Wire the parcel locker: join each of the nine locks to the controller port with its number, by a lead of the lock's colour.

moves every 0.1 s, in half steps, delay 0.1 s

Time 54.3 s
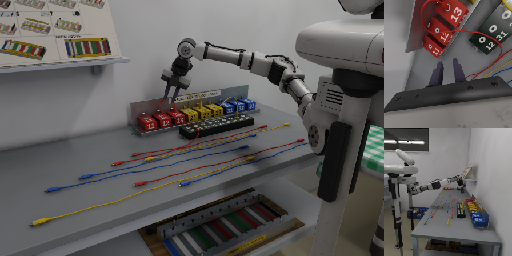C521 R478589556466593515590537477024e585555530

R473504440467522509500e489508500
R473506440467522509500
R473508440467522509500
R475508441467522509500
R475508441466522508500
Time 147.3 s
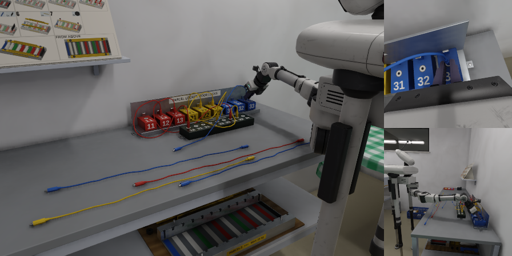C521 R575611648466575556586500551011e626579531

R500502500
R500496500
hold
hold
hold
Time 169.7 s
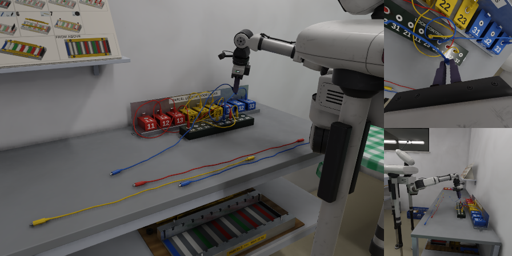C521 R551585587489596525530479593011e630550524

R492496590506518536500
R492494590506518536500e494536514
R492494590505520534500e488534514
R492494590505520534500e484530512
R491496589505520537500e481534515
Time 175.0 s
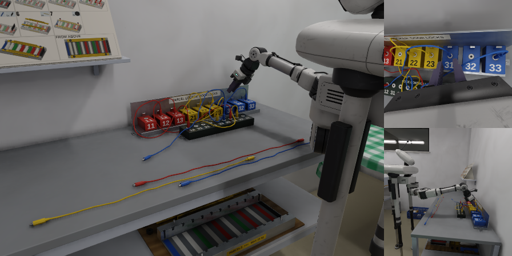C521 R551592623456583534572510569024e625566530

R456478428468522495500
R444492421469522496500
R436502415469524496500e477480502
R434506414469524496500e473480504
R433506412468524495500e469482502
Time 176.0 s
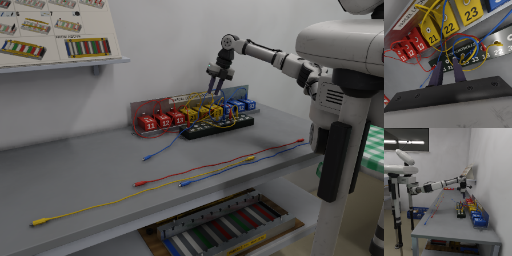C521 R522589581470595499593529522024e610558532

R431504411466522496500e460496502
R431502413469524496500e460498502
R433504412469524496500e457504505
R430502412469524496500e459508503
R430504412468522498500e459510503
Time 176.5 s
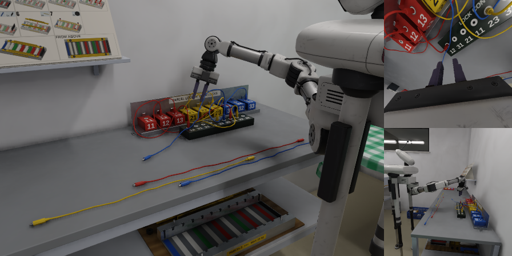C521 R505590559471593479596528494024e600558532

R431504413468522498500e459514503
R433508415469524496500e463514502
R433510415469524496500e463516502
R434514416469524496500e466522502
R437522419468524498500e470526504
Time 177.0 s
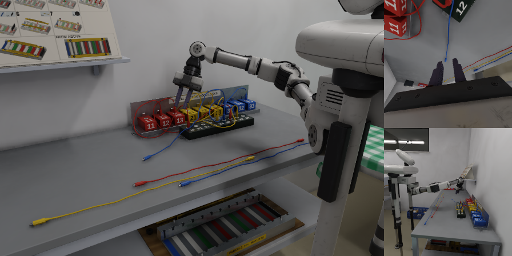C521 R488592537468586461593520468024e590562533

R438532421469524496500
R441542424469522496500
R445558431469522496500
R451570439472520496500
R466576455480516500500e490548504
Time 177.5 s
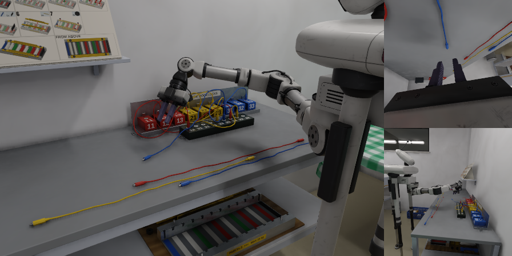C521 R473603518462575446584504446024e584573534

R481572474489510500500
R495560491
R499542499
R500522500
hold
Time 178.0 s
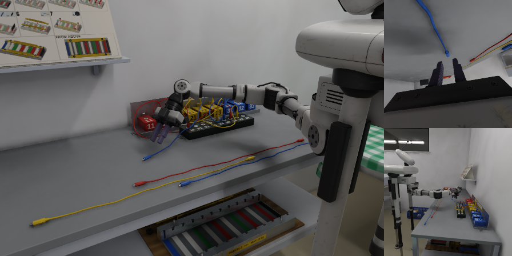C521 R470617513459571443581500441024e584581534

R500500500
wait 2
R493506490
R484512480
R474520467
R470524462e476504495
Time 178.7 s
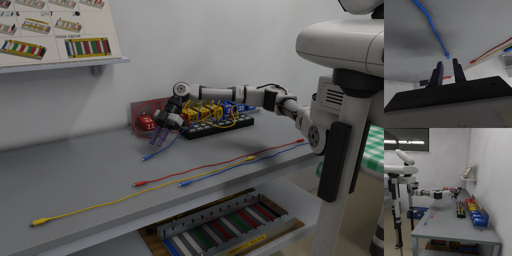C521 R468619511459571443581500441024e581582534

R475526465
R482524476
R489524486
R493522490
R496514496
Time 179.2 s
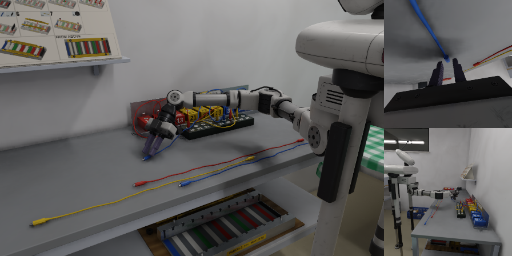C521 R463626504459571443581500441024e577584533

R499506499
hold
R500500500500500500476
hold
hold
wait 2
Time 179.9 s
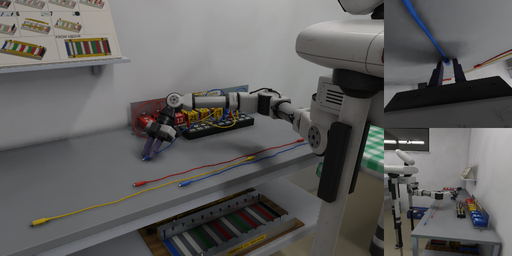C521 R462627504459571443581500441020e577584533

hold
hold
hold
R500486500504498502500
R500468500508494500500
R501444501518490499500
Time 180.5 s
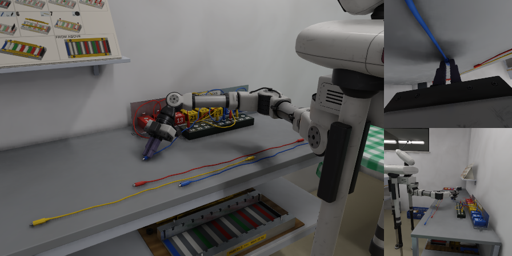C521 R462624504459572444582502443011e577582533

R501430504524488499500e486430494
R504422516530484499500e485420490
R506424527531482498500e483422485
R509430538533480497500
R510434546534480498500
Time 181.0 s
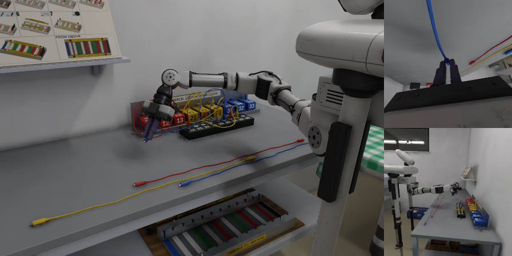C521 R464606508467585459589513457011e573564530

R513440551535482499500
R513442554535482499500
R513444557535480497500
R513446557535480497500
R514448556534482498500e496466487
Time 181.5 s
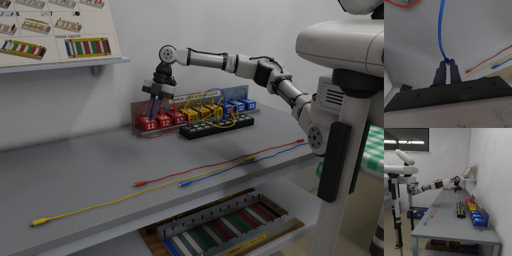C521 R467591522474595481595522478011e571552526

R517450556534482498500e503478492
R521456554534480498500e504490499
R526462556535480497500e510488499
R528466556534482498500e521490502
R533468555535482499500e527498508
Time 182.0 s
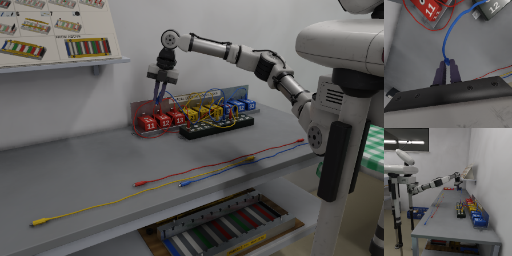C521 R472580536476597506597524501011e573548525

R538474552535482499500e535498511
R541480552534480498500e542504512
R547486552534480498500e548510515
R551494551534482498500
R557500551534482498500
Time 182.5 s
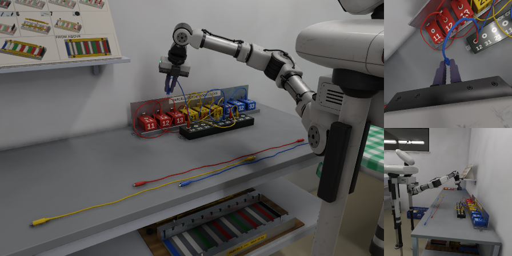C521 R483576549474592530595519524011e585550528

R560502548534482498500
R564506547534482498500e588500505
R564512547534482498500e590504502
R567522547534480498500e592512501
R564538544534482498500e593524499
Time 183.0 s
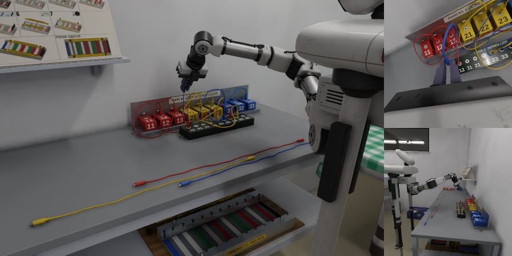C521 R499578561468579552590508544011e606551530

R556562535528484498500e581536501
R543586522520488498500e565544502
R525600509510494499500e541548505
R513602499504498502500e521548508
R503588494e510540507
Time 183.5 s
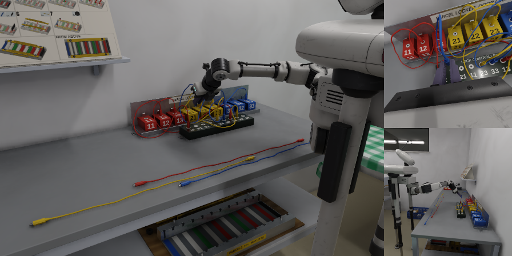C521 R508599566464571561585500552011e620561531

R502572496500500500500e501536507
R501552499e500530506
R500538500e498520504
R500520500
hold
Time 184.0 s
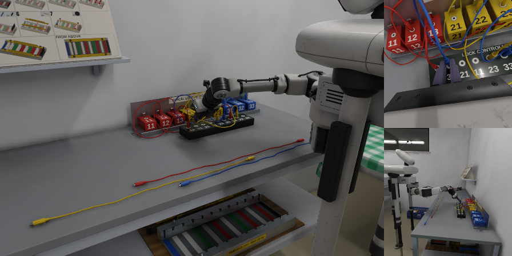C521 R508611566464571561585500552011e620568532

hold
R500500500
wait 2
R500510500
R499518499
R497522500
R499520501
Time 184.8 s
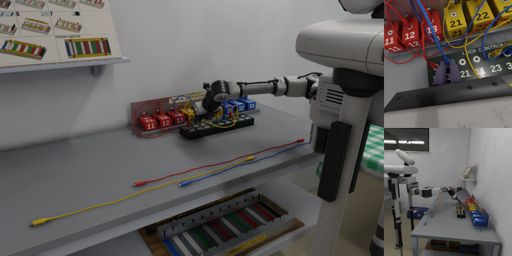C521 R508614566464571561586500552011e620570532

R500520500
R500522500
R500526500
R500530500
R500524500
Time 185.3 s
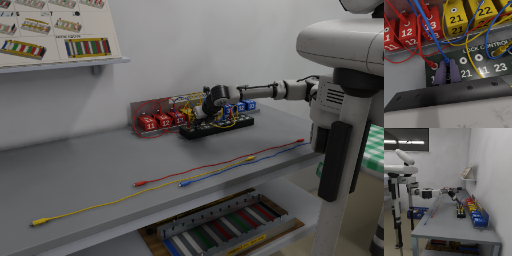C521 R508617566463569562586500552011e620572532

R500522500
R500516500
R500510500e497494500
R500504500e497492500
R500500500e497492500
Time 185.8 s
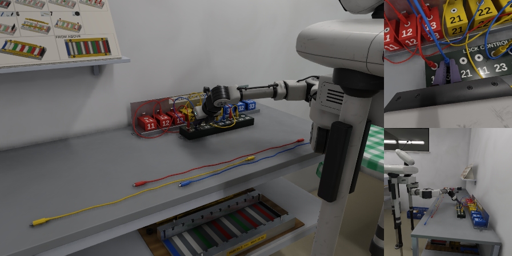C521 R508617566463570561585500552011e620572532

R500498500e500496500
Re500498500
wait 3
R500498500500500500513
hold
hold
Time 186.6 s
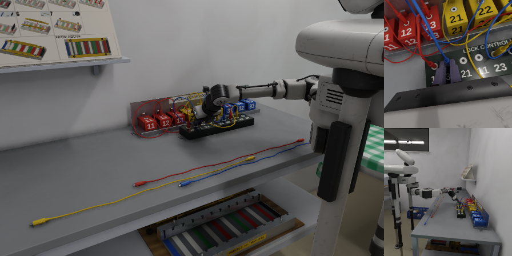C521 R508617566464571560585500552011e620571532

hold
hold
hold
R503496494
R509484486
R516470474499498496500
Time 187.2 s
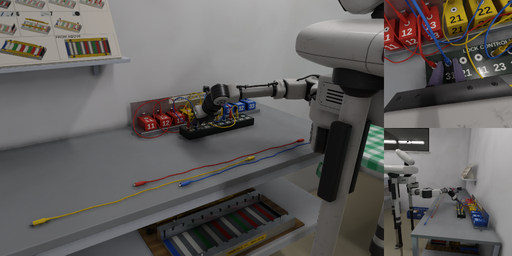C521 R509616565463571561585500552024e621571532

R524460464496494490500e517458489
R528456454495488483500e514448486
R528456451492482474500e510442485
R529460453492478469500
R531464457491478467500
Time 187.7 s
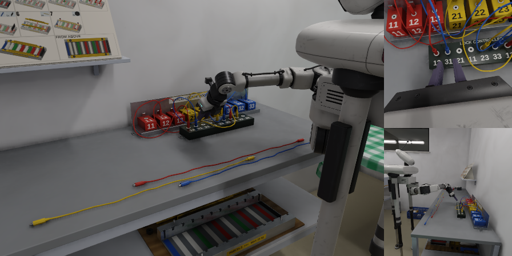C521 R515605554470579553578488562024e624559529

R538472461491478467500
R543478467491480467500
R550488472491480467500
R554494476491478467500e511496495
R558502480491478467500e516512499
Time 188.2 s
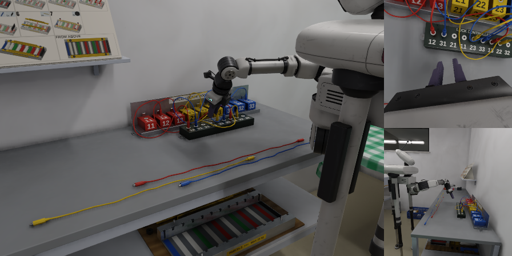C521 R527600546485589543559473576024e626552526

R561506486491478467500
R565510487491478467500
R568510490492480466500
R568512490492480466500
R568514493491480467500
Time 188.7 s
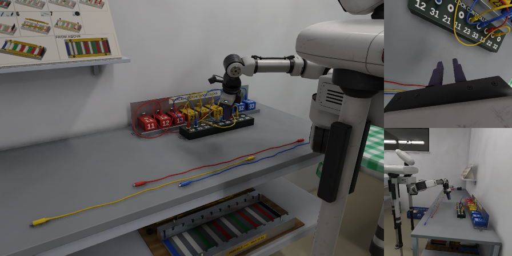C521 R543602543504593535535466587024e631552524

R570514492491478467500
R570512492492478469500e523484484
R568510490492478469500
R570510492491480467500
R568512493491478467500
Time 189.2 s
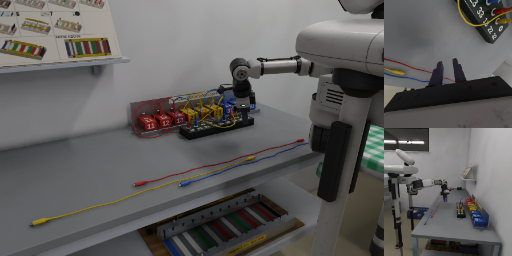C521 R561606541524592531508466594024e637549520

R568510493492478466500
R568510493492478466500
R570510492492480466500e519482482
R569510495492480469500e519482479
R569508495492480469500
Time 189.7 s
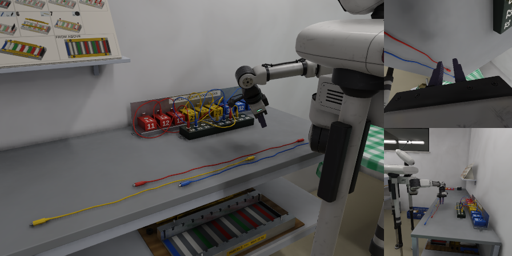C521 R578608539544584531481475595024e642546516

R568508493491478467500
R568508493491478467500
R567508495491478467500
R567508495491480467500
R562514496492480469500
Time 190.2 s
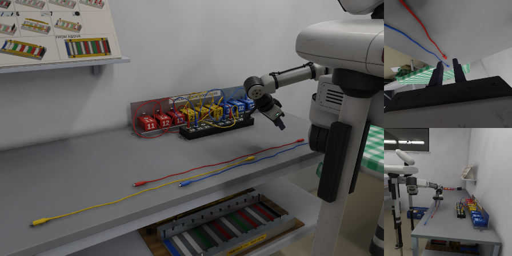C521 R595610538560572535458491590024e647543511

R555522494494482473500e509488486
R538528497496486482500
R520532498499494490500
R506528500
R500516500
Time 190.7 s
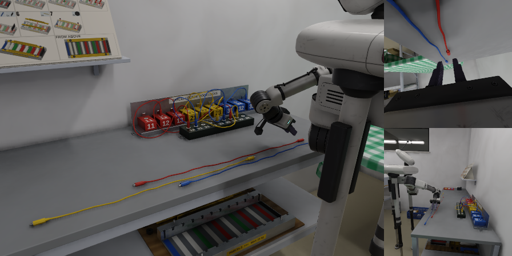C521 R604617537566564539449500586024e648543511

hold
hold
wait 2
R511504509
R528512518
R545520527499502501500
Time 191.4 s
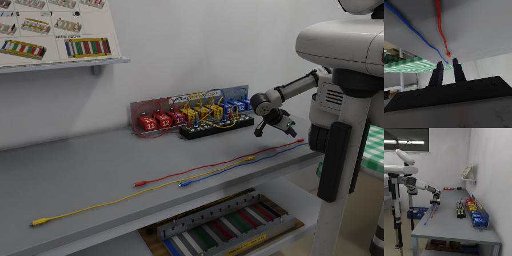C521 R605618538566564539450500586024e650544510

R552524531
R545524529500502500500
R533524521
R520524512
R513524507
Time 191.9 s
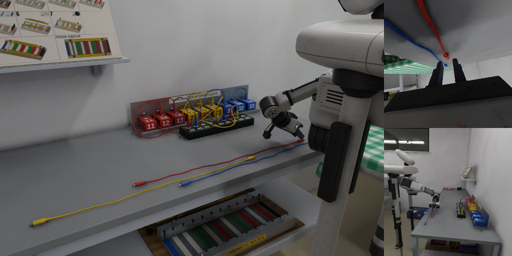C521 R615624545567564538451500587024e656547506

R506516503
hold
hold
R500500500500500500476
hold
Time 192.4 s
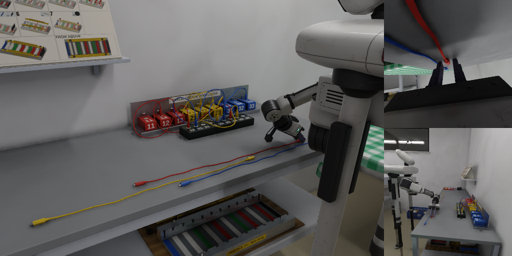C521 R616627545567564538451500587024e656548506

hold
hold
hold
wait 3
R500484500500502503500
R497466500500504506500e515494483
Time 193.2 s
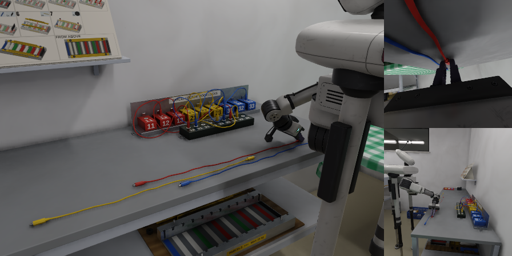C521 R616626545567564538451500587011e657548506

R492442500503508511500e522496476
R480428502504512516500e519498479
R453424509507516521500
R425430514508520526500e473482518
R402440516509522530500e454478533
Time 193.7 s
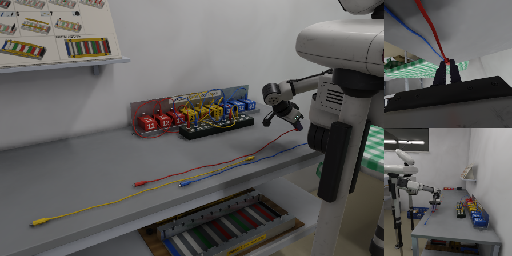C521 R610611546561572534460491591011e658546504

R395446517508524531500e448484538
R395450517509524533500e447494540
R393452519509522533500e445496538
R392454517509522533500e444496537
R391458519508522531500e441496537
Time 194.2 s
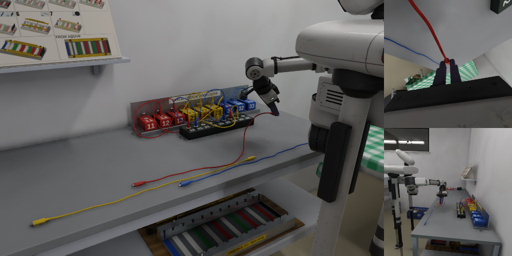C521 R584598550545584529484476596011e644543514

R391462519508524531500e438496534
R391466519509524533500e437498532
R388470519509522533500e437500530
R388474519509522533500e436514534
R385482518509522533500
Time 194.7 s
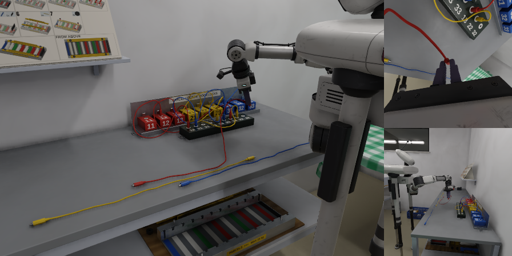C521 R556588554526593527511469594011e627543522

R385486518509522533500
R382490518509522533500
R382492518509522533500
R381496520511524531500e428508514
R382496521509524530500e429506510
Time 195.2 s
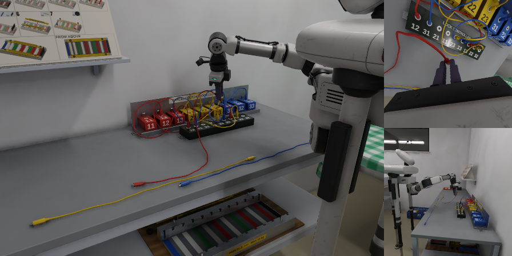C521 R526585559505595531538469587011e609547528

R381496520509522533500e428508508
R382496521509522533500e429512507
R382498521509522533500e429514504
R382496521509522533500e428512500
R384494520510522534500
